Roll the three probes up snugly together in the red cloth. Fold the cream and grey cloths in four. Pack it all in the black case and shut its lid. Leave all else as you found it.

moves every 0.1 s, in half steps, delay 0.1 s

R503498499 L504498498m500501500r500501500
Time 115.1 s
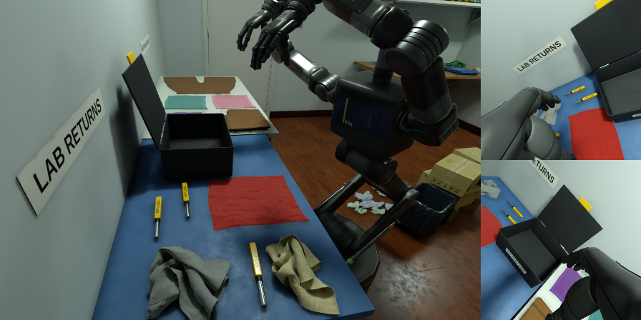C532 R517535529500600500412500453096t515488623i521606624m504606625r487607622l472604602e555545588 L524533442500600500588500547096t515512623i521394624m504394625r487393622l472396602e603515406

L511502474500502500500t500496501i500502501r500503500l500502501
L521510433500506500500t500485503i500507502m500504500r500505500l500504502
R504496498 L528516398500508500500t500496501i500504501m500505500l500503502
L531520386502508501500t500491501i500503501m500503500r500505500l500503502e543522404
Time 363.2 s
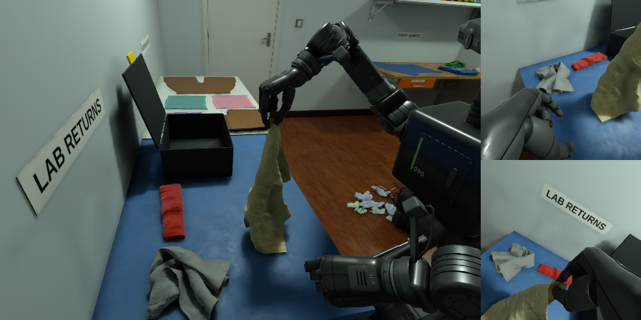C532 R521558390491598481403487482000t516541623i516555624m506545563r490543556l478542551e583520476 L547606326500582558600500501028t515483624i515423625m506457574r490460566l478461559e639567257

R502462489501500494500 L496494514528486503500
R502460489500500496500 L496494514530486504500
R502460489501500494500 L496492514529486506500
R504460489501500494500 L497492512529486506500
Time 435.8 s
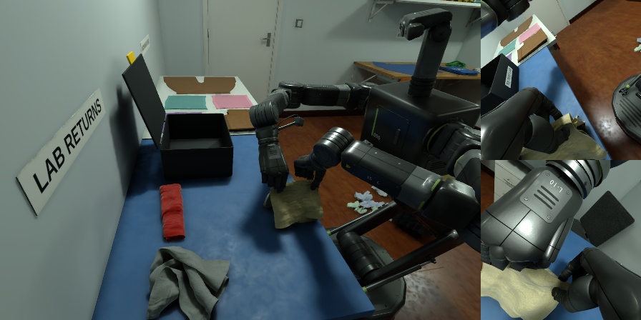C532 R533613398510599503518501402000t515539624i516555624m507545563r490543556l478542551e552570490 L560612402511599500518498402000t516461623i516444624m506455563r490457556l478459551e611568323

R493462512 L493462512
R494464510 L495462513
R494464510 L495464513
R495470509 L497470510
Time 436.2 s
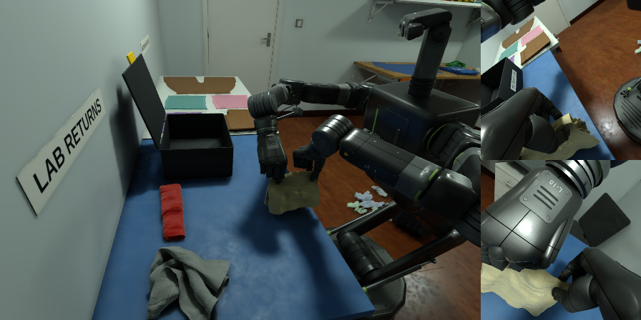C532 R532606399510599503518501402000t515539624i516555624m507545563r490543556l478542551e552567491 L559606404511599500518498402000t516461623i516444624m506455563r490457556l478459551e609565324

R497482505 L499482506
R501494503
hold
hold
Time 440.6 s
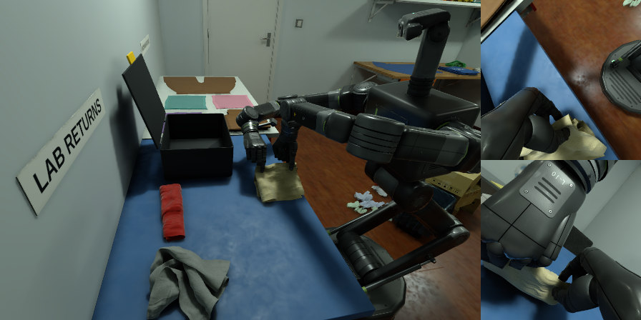C532 R525623436512588454516453413000t515539624i516555624m507545563r490543556l478542551e563596535 L552623441513586451516450415000t516461623i516445624m506455563r490457556l478459551e577556372

hold
R503498499
hold
hold
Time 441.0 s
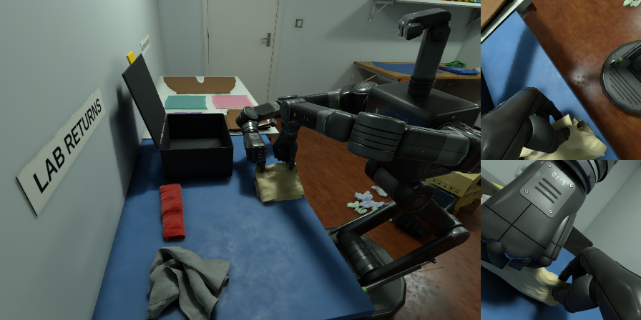C532 R525623435512588454516452414000t515539624i516555624m507545563r490543556l478542551e563597535 L552623440513587452516450415000t516461623i516445624m506455563r490457556l478459551e577555372

L502496497
L503496495
hold
hold
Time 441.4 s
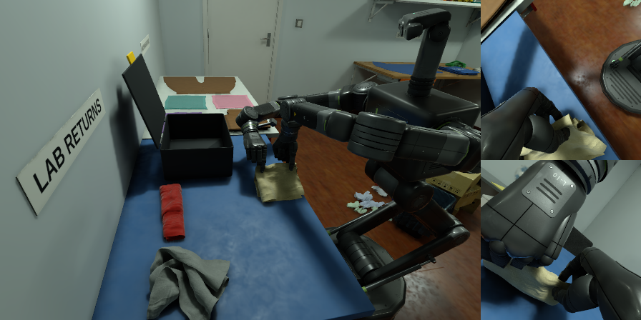C532 R525623435512588454516452414000t515539624i516555624m507545563r490543556l478542551e563597535 L552622440513587452516450415000t516461623i516445624m506455563r490457556l478459551e577555372

hold
R499506509497500501500 L501506510497500501500
R498514520496500500500 L499514521496500500500
R496520530494502499500 L497520528493500500500
R496518530493502500500 L496520530493502500500
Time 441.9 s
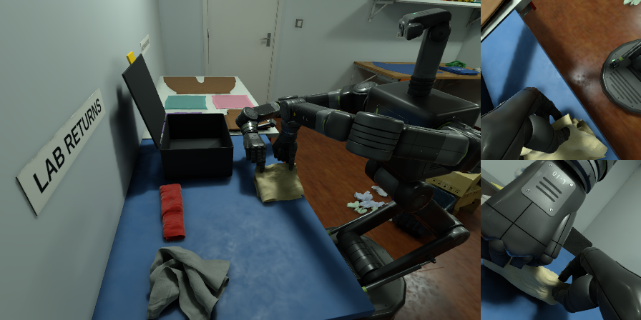C532 R524624437512587452516451414000t515539624i516555624m507545563r490543556l478542551e564598536 L552624442513586450516449415000t516461623i516445624m506455563r490457556l478459551e576555374

R497518528 L497520528493502500500
R498520527495500501500 L498520527493502500500e491524539
R498518527493500500500 L496518526495500501500e490534536
R497520528 L495518527496500500500e491542534
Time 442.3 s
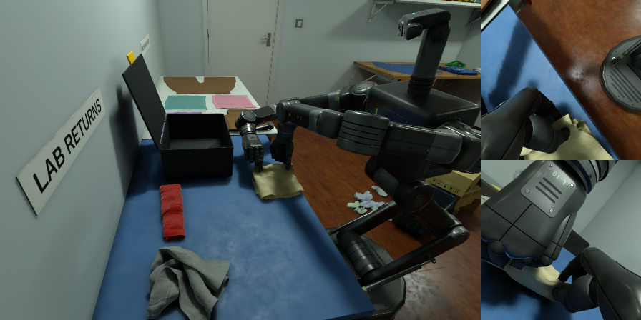C532 R523628443512585449516447416000t515539624i516555624m507545563r490543556l478542551e567601539 L551628448512583446515445418000t516461623i516445624m506455563r490457556l478459551e574558383

R496516526496500500500 L498516527496500500500e493538535
R498516522496500500500 L499516525496500500500e496532535
R498514522 L498516522e497528533
R498516522498500499500 L498516522497500501500e498530531
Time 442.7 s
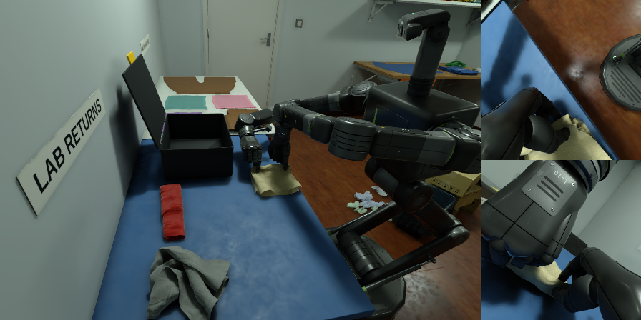C532 R522632448512583445515444419000t515539624i516555624m507545563r490543556l478542551e569604541 L550632453513581443515442420000t516461623i516445624m506455563r490457556l478459551e573565389

R498516522498500499500 L498516522497500501500e498530534
R498516520497500498500 L499516521496500500500e499528532
R498510515497500501500 L499508513
hold
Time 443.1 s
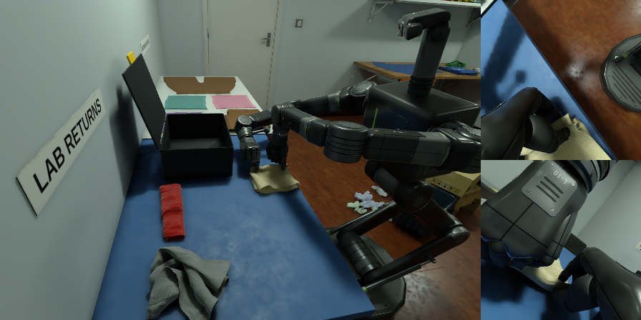C532 R522635452512582444515442420000t515539624i516555624m507545563r490543556l478542551e571606543 L549635457513580441515440421000t516461623i516445624m506455563r490457556l478459551e573571395

hold
hold
hold
hold
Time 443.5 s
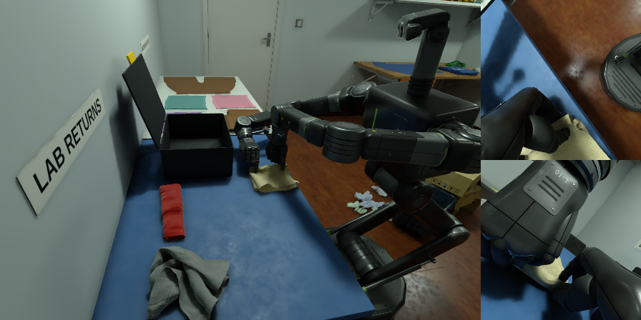C532 R521636453512581443515442420000t515539624i516555624m507545563r490543556l478542551e571606543 L549636458513580441515440422000t516461623i516445624m506455563r490457556l478459551e573571396

hold
R501496494
hold
hold
hold
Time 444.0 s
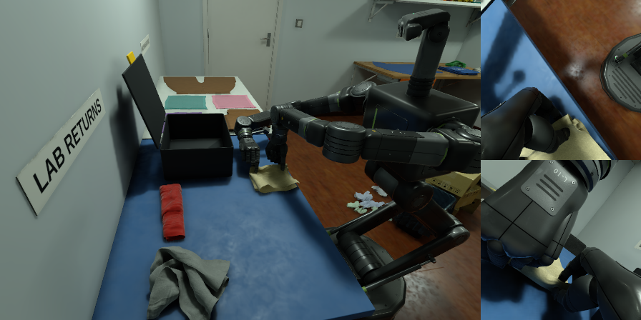C532 R521636453512581443515442420000t515539624i516555624m507545563r490543556l478542551e571606543 L549636458513580441515440422000t516461623i516445624m506455563r490457556l478459551e573571396

Ri503486495 Lt501487495
Rt501510496i502490496m500500502r500500502l500499501 Lt501488496i502510497
Rt500501499i500499499m500499503r500499503l500499503 Lt501489496e502514501
R502496501t499493501i498506501m499499509r500498508l501498507 L502496501t500493497i501506498m500500502r500501502l501500501
Rt500493501i499507501m499499505r500499505 Lt500501500i500499500m500500504r500501504l501501503e501520503
Rt500493501i499507501m500500503 Lt500506501i499494501m500501510r500503507l501502507
Rt500497500i499503500m500500502r500500502l500500502 Lt499507501i498493501m500501508r500502507
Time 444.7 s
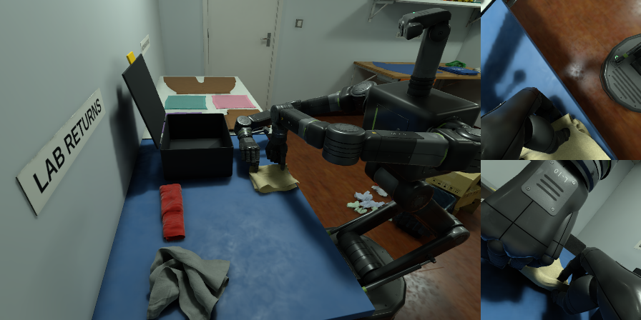C532 R521636453512581443515442420003t515534624i516560625m506544570r490541563l479539557e571606543 L548635458513580441515440422000t516462623i517444624m507456565r490458558l478459552e573573396

Ri500501500 Li499495501
Rt500498500i500502500m500500502r500500502 Li500497500m500500502l500500502
R503496499t500497500i500503500m500500502r500500502 Lt500504500i500496500m500500502r500500502
Ll500500501e501512503
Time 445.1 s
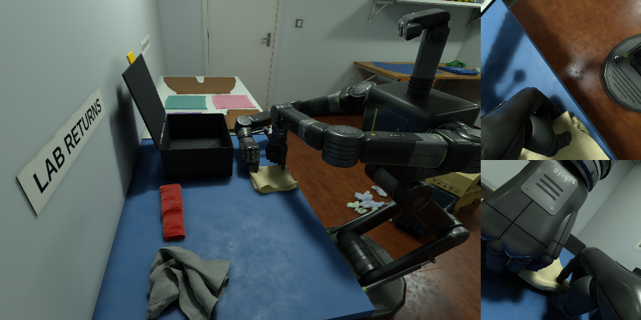C532 R521636453512581443515442420007t515531624i516563625m506544572r490541565l478539559e571606543 L549635458513580441515440422007t515469624i516438625m507457573r490460565l479461558e573574396

hold
Rt500497500i499503500 L503498499t500502500i499498500
R502498501t500496500i499504500 L502496501t500504500i499496500
Rt500495500i500504500 L502496501
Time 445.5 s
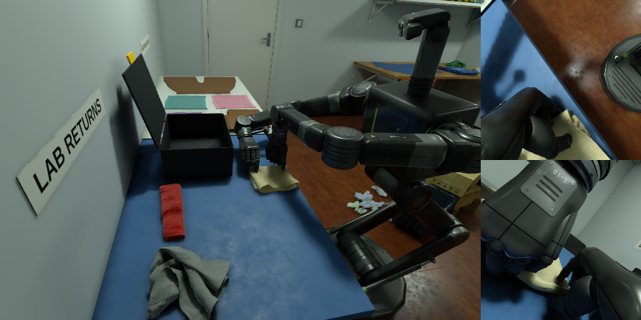C532 R521636453512581443515442420011t515528624i515566625m506544574r490541566l478539559e571606543 L549635458513580441515440422012t515472624i515434625m507457575r490460566l478461559e573576396

Li500498500
R502498501t500495500 Li500499500
R501496505t500495501 L501494505
R499492509t500494501 L500492512502500501500t500501500i500499500
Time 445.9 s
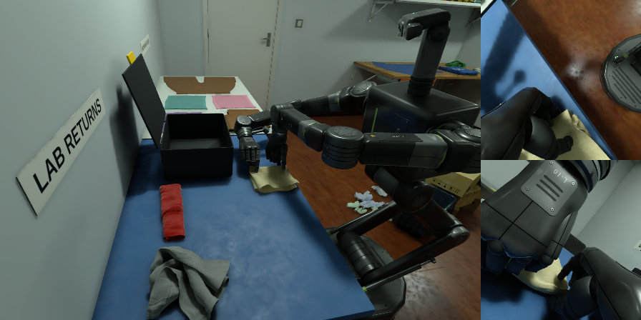C532 R521636454512581443515442420015t515526624i515569625m506544574r490541566l478539559e571606543 L548635459513580441515440422017t515475624i515431625m507456575r490460566l478461559e573576396

R499490513503500499500 L498490515
R499490513t500495501i499501500 L499490513502500501500i500499500
R501490514502500501500t500498500 L499490513503500499500
R499488513503500502500t500501500i500501500 L500488512504500500500t500501500i500499500
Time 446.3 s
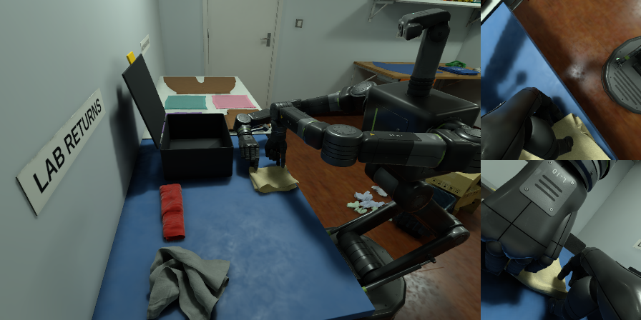C532 R521635456512582444515443419020t515522624i515569625m506544574r490541566l478539559e571605544 L548634461513580441515440421018t515476624i515430625m507456575r490460566l478461559e573575399

R501478510511500502500i500501500e494474510 L499480509512500503500
R501470503519500504500i500502500 L501470503519500504500t501502500i500499500
R503464499525500505500i500501500 L501464498525500505500i500499500
R504464498526500506500i500501500 L500464496525500505500t500502500i500498500
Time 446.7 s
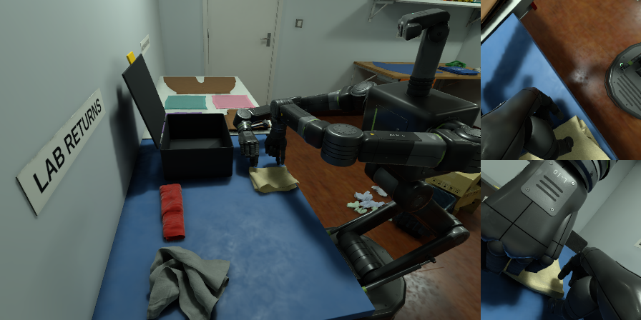C532 R520631459511585449515448416021t515522625i515571625m506544574r490541566l478539559e571601546 L547631464512584447515446417019t515477624i515429625m507457575r490460566l478461559e573575397

R503464499526500504500i500501500 L499466497525500505500t500501500i500499500
R503466499526502504500t500499500 L500468496525498505500t500501500i500499500
R502468504522508502500 L503472476519494504500
R504470505518514501500 L504474454514486504500
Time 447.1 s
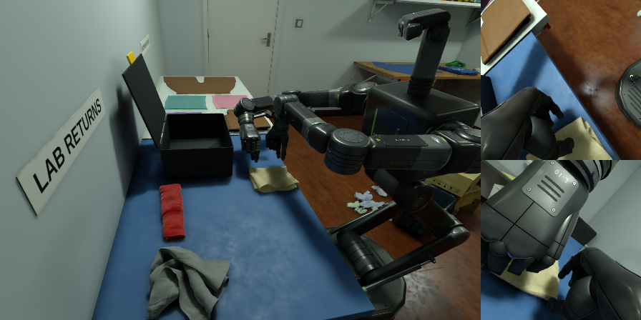C532 R520625459509593465516464408021t515522625i515572625m506544574r490541566l478539559e568593546 L547625464509592462517461409022t515478624i515428625m507457575r490460566l478461559e573575388

R505472508516518500500 L503476439510482503500
R505472508516518500500i500501500 L504476438507480504500t500501500e514490429
R505472508516518500500 L504478438505482503500e516488433
R504474509514518499500 L504478438507482504500
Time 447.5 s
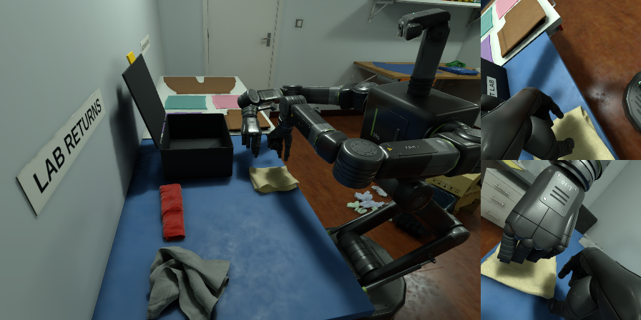C532 R521620461505597476506476403022t515521625i515573625m506544574r490541566l478539559e568587549 L547620454509595470528469409022t515479624i515427625m507457575r490460566l478461559e575574374

R504474509516520500500 L503478437507482504500
R503472507516520500500t500499500 L502476438507480504500i500499500
R503472507516518500500 L503476439507480504500
R504474509516518500500 L504476438507480504500t500501500
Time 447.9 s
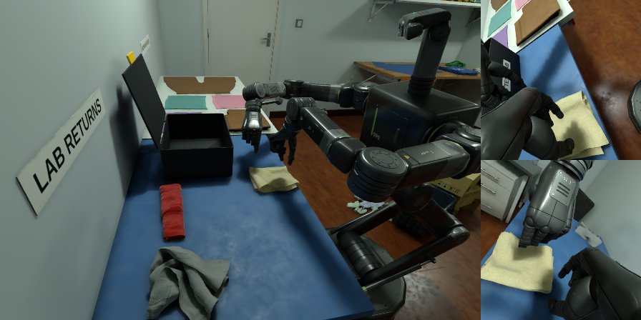C532 R521615463503599486494486401023t515521625i515573625m506544574r490541566l478539559e569581551 L548616443510597476540474412023t515479624i515427625m507457575r490460566l478461559e579573360

R504474509516518500500e500466504 L504478438507482504500
R502472508517520499500t500499500i500501500 L504478438507482504500
R503472507515520498500 L504478438507482504500
R503472507514518499500 L504476438507480504500i500499500e540492445
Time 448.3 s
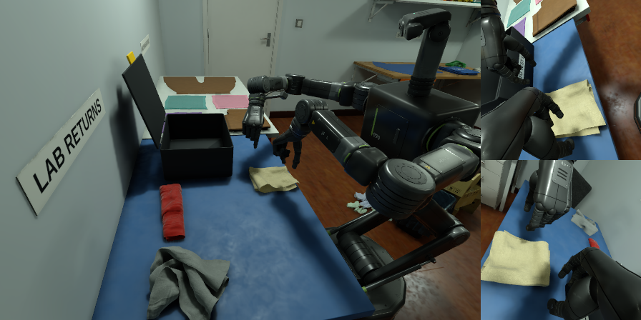C532 R521611466502600496481497402024t515520625i515573625m506544574r490541566l478539559e569575552 L548612431510598482552480417024t515480624i515427626m507457575r490460566l478461559e585573348

R505474508516518500500 L504476438508480502500e541492447
R503476507516518500500 L504478442505482503500e539494453
R502484504512512500500 L502488462503490502500e525500470
L500492484502496501500
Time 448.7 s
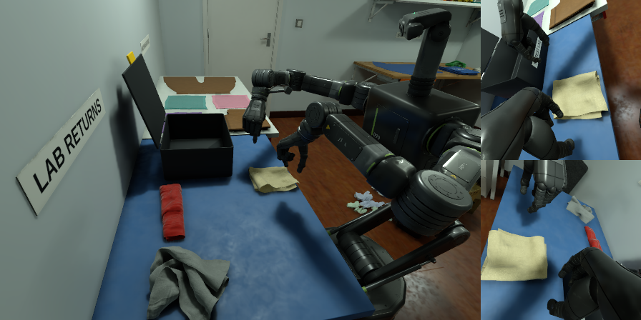C532 R521606468503600506469507405024t515520625i515574625m506544574r490541566l478539559e568570551 L549608419510599488563485424024t515480624i515426626m507457575r490460566l478461559e593572338

L501498498
hold
hold
B499503500
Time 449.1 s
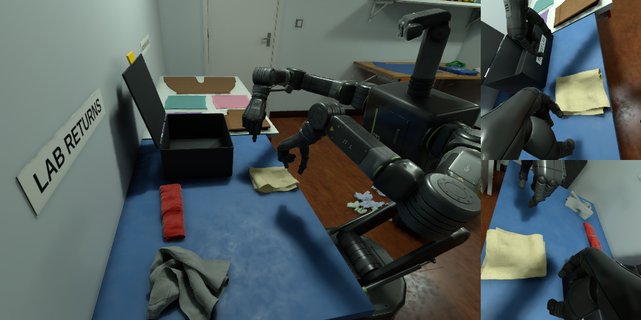C532 R521605468503600509467509406024t515520625i515574625m506544574r490541566l478539559e568570551 L548608417509599489564486425024t515480624i515426626m507457575r490460566l478461559e595572336

B498512500
L504498498 B496525500
B494538499
B492549499
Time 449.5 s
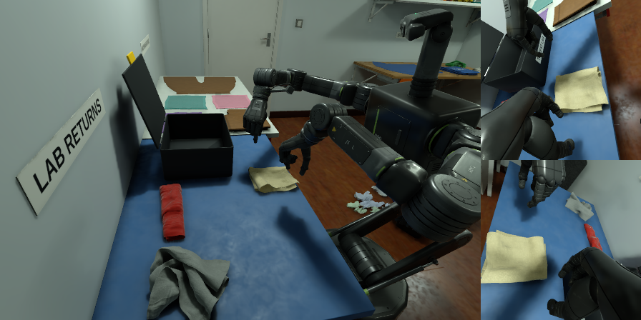C532 R523606465503600508467508406024t515520625i515574625m506544574r490541566l478539559e569569546 L550608414509599489564485425024t515480624i515426626m507457575r490460566l479461559e596572331

B490558499
B489564500
B489566500
B489565500
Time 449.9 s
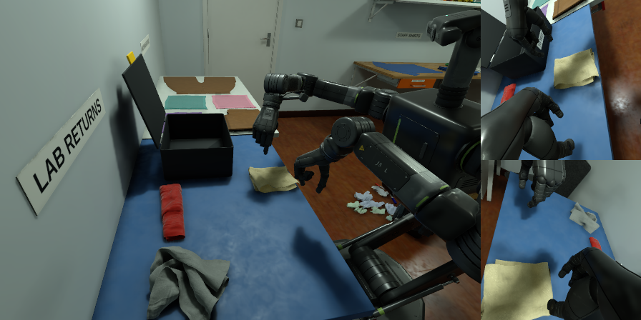C532 R531605442503600509467509406024t515520625i515574625m506544574r490541566l478539559e577569525 L558608392509599489564486425024t515480624i515426626m507457575r490460566l478461559e604572310

B490560499
B492555498
B494547497
B494536500
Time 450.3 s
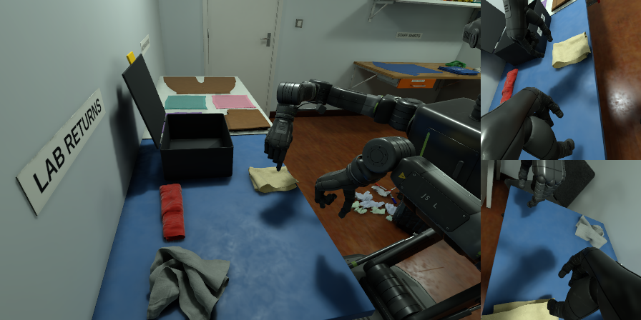C532 R540606419503600508466509406024t515520625i515574625m506544574r490541566l478539559e587569501 L567608369509599489564485424024t515480624i515426626m507457575r490460566l478461559e613572286

B496522501
hold
hold
hold
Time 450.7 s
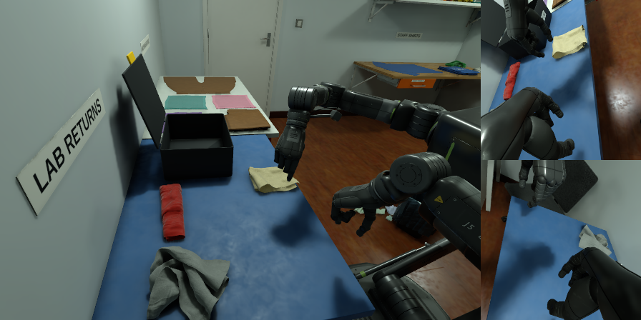C532 R544605407503600509466509406024t515520625i515574625m506544574r490541566l478539559e590570491 L571608357509599490564486424024t515480624i515426626m507457575r490460566l478461559e616572276

hold
hold
hold
hold
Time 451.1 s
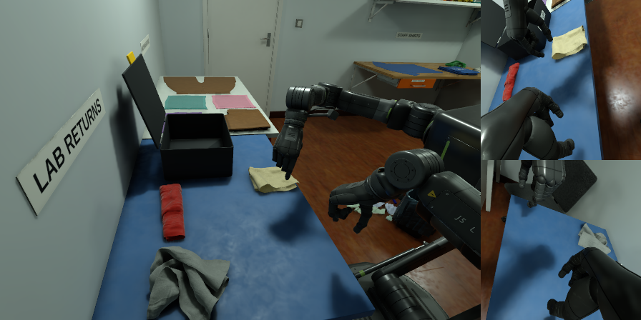C532 R543605409503600508466509406024t515520625i515574625m506544574r490541566l478539559e590570491 L570608359509599489564486424024t515480624i515426626m507457575r490460566l478461559e616572277

hold
hold
hold
hold
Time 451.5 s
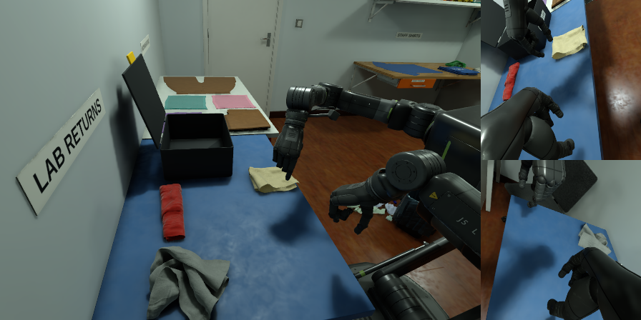C532 R543605409503600508466509406024t515520625i515574625m506544574r490541566l478539559e590570491 L570608358509599489564486424024t515480624i515426626m507457575r490460566l478461559e616572276

R498498492499504502500 L486500480507488500500t500499500i500501500
R493498484499506502500 L467502462516476500500
R489498479497508501500 L456504448521470501500t500495499i500506499m500500499r500500499
R489496479497508501500 L455504446521468501500t500498500i500502500m499500500r500499500
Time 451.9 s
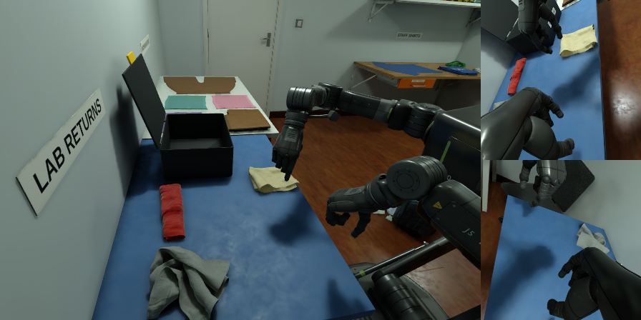C532 R542606407503600508464508407024t515520625i515574625m506544574r490541566l478539559e590570490 L566608354510599497571490430023t515479624i515427625m507457574r490460566l479461559e618573274

R491496480497508501500 L459504448521468501500t500496499i500504499m500500499r500500499
R491496480498508503500 L458502449521468501500t500500501i500501500m500500501r500500501
R491496480498508503500 L459504452521470501500t500498500i500503500m500499500r500500499
R491496480496508502500 L457504451521470501500t501494499i501507499m500500498r500499498l500500498
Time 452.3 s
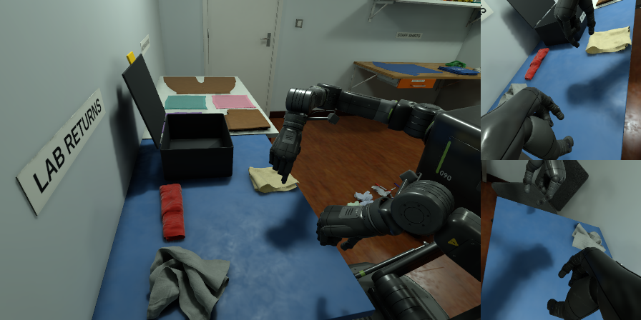C532 R540605403502600506459506409024t515520625i515574625m506544574r490541566l478539559e588569488 L558609345509599513584499446018t515476624i515430625m506457574r490460566l479461559e624577269

R490498482497508501500 L459504452521470501500t500499500i499500500m499500500r500499500l501500500
R490498482497510501500 L460504450521468501500t500495499i500504499m500500499r500500499l501500500
R490498482497510501500 L460504450521468501500t499502501i499498501m500500501r500501501l500500501e519508488
R490496482496508502500 L460504450521468501500t500498500i500503500
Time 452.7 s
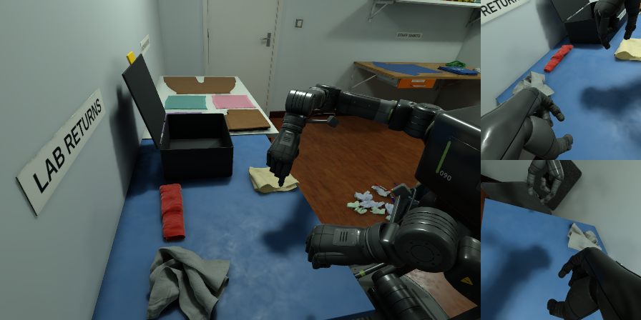C532 R538605399502600504453504412024t515520625i515574625m506544574r490541566l478539559e586569485 L549610336505596528594505465012t515472623i515434624m506456573r490459565l479461559e629581266

R490496482498508503500 L459504452519470500500t500502501i500499501r500500501
R491498480498508503500 L459506452519470500500t500496499i500503499
R489498479497508501500 L459504452521468501500t500501500i500499500
R490498482497508501500 L459506452521468501500
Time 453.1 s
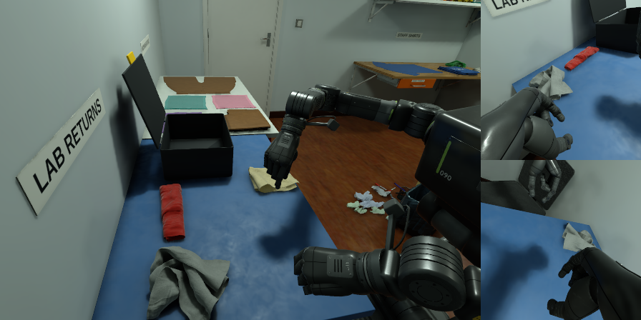C532 R535605395501600502448502414024t515520625i515574625m506544574r490541566l478539559e585569483 L540611327498591541599508486011t515472624i515435625m506457574r490460566l478461559e632583264

R490496482497508501500 L459504452521468501500t500497500i500503500
R490496482496508502500 L459506455520470502500t500499500i499500500
R488498481496508502500 L461510468517474507500t500498500i500502500
R486502480495508504500 L461518479513478510500t501492498i501508498m500500498r500500498l501500498
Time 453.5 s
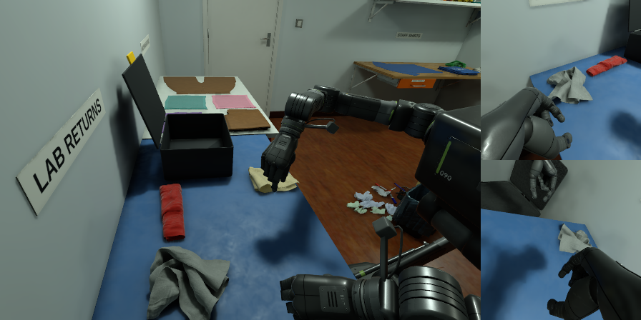C532 R532605392500600500444500417024t515520625i515574625m506544574r490541566l478539559e583569480 L531613318488585552599509508010t515471624i515435625m506457574r490460566l478461559e633585264

R485502477495508504500 L461520491511480513500t500498500i500502500m500500501r499500500l501500500
R484502479494506506500 L461520491512480514500t500494499i500506499m500500498r500500498l500500498
R484500479494506506500 L462520494511482516500t499505501i499496501m500500501r500500501l500500501e492520509
R484500479494506506500e493498484 L463522492512482514500m500500501
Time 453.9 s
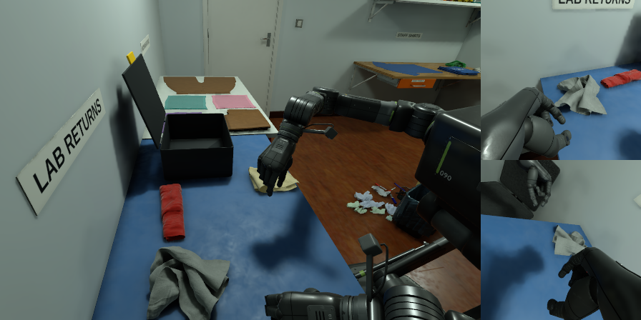C532 R529606387497600497440496420024t515520625i515574625m506544574r490541566l478539559e582570477 L523617315474578556596516522002t516466623i516440624m506457573r490460565l479461558e633590265

R484500479495506504500 L462520494512482514500
R483500481495506504500 L460520493512480514500t500502501
R484502479495506504500 L460522493510480515500
R484502479495506504500 L460522493511480516500t500499500
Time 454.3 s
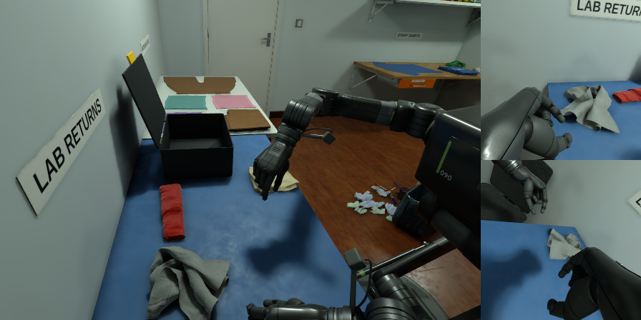C532 R526606383494600494437492423024t515520625i515574625m506544574r490541566l478539559e580570474 L514621314460571558591523536010t515471624i515436625m506457574r490460566l479461559e631594268

R484500479495508504500 L460522493511480516500
R484500479495508504500 L462522494512480514500
R484500479494506506500 L462520494512482514500
R484502479494506506500 L460520493512482514500
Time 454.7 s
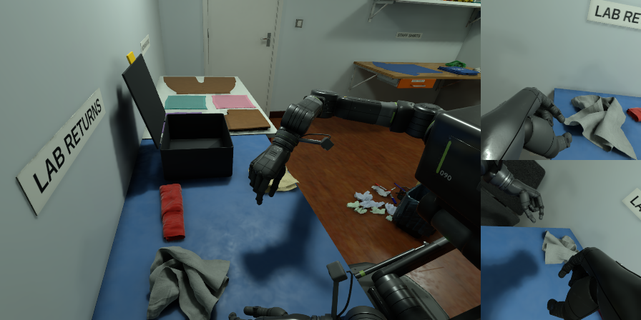C532 R522607378491599491434488426024t515520625i515574625m506544574r490541566l478539559e579571470 L506625312446561557583528549009t515470624i515436625m506457574r490460566l479461559e628604274

R484502479495506504500 L460520493512480514500t501496499i501504499m500500499
R486500480495506504500 L465522493511480513500t500499500i500500501m499500500
R491500488 L477514496t500495499i500504499m500500499
L492504498502494504500t501490497i501510497m500500497r500500497l500500497
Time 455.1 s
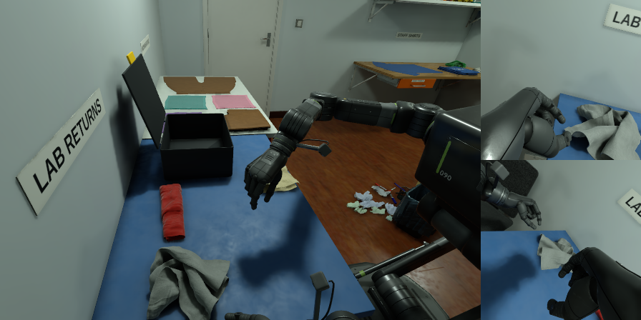C532 R518607374488599488431483429024t515520625i515574625m506544574r490541566l478539559e578572467 L498630310434551554573530561006t515468624i516438625m506457574r490460566l479461559e625615285

Lt500502501i500499500m500500501r500500501l500500501
Lr500500501l500500501
Li499493502m500500502
L501498503
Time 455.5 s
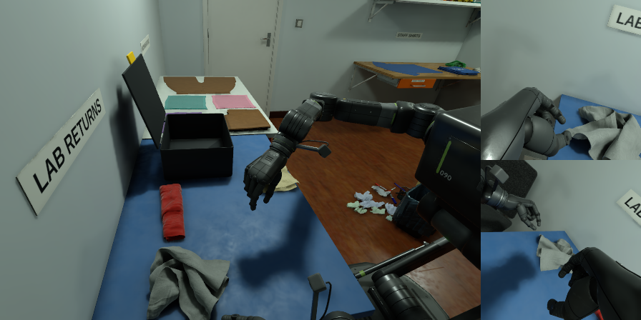C532 R518607374488599488431483429024t515520625i515574625m506544574r490541566l478539559e577572466 L497630310433551554572531562006t515468624i516438625m506456574r490460566l478461560e625617287

Lt500501500
R501498503
hold
hold
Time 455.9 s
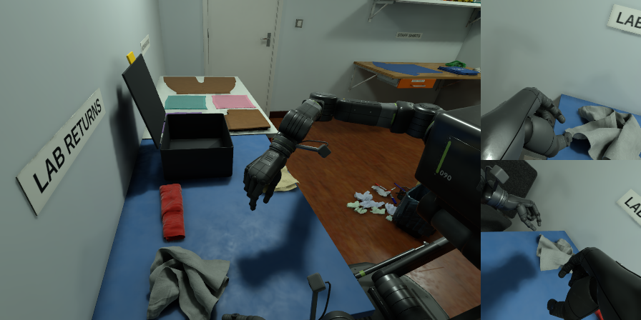C532 R518608374488599488431483429024t515520625i515574625m506544574r490541566l478539559e577572466 L497630310433551554572531562008t515469624i516437625m506456575r490460566l478461560e625617287

hold
L498502503
L493508508i499500500
L489510510
L489510510t500498500i500501500
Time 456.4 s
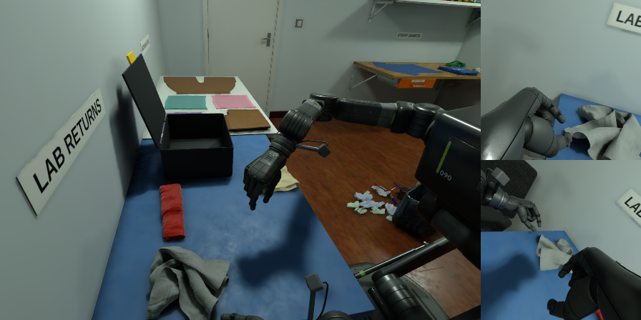C532 R518607374488599488431483429024t515520625i515574625m506544574r490541566l478539559e577572466 L496631311433551554572531562008t515469624i515437625m506456575r490460566l478461560e624617288

L490510508t500499500
L492510509
L491508511
L489506514
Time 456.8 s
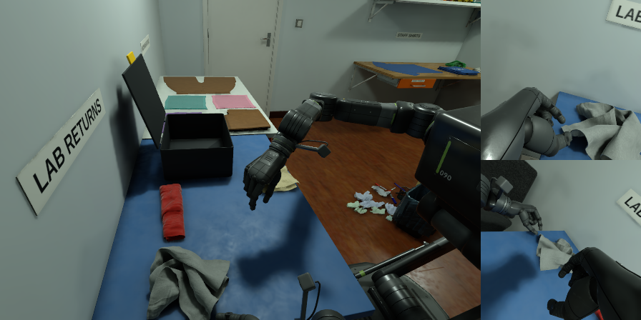C532 R518608374488599488431483429024t515520625i515574625m506544574r490541566l478539559e577572466 L493634313433551554572531562006t515468624i515438625m506457574r490460566l478461560e622617291

L487506518
L487504518
L488504516
L488502516
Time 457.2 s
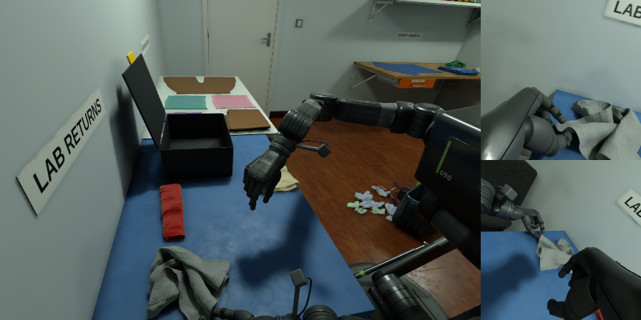C532 R518608374488599488431483429024t515520625i515574625m506544574r490541566l478539559e577572466 L491635316433551554572531562006t515468624i515438625m506457574r490460566l478461560e619617295

hold
L499498506
hold
hold
hold
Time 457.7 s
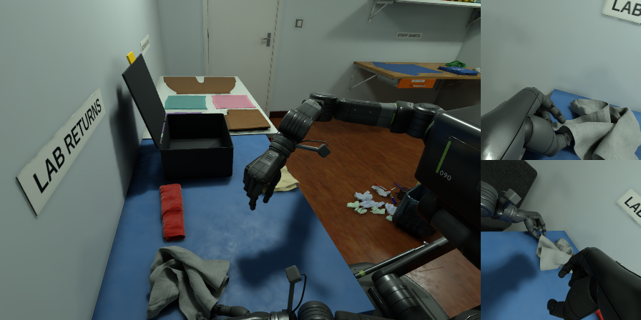C532 R518608374488599488431483429024t515520625i515574625m506544574r490541566l478539559e577572466 L489636318433551554572531562006t515468624i515438625m506457574r490460566l478461560e617617298

L502498501t500497499i500502499
L499500502t500493498i501507498m500500498r500500498l500500499
Lt500499500i500502500m500499500r500499500l501500500
L499500502t500497499i500503499m500500499r500500499l501500499
Lt501491497i501508497m500500497r500500498l500500498
